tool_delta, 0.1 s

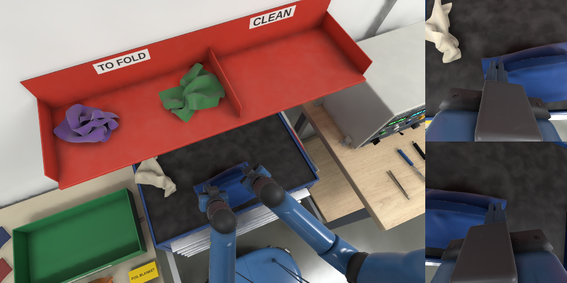R 107 931 338, -25 73 63, 72 -30 63, 4. L -41 928 261, -25 73 64, 97 21 14, 4. Base. Camera 991, -2 90 44, 100 2 0

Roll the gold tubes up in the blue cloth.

R500500501500500500501 L500500501500500500499
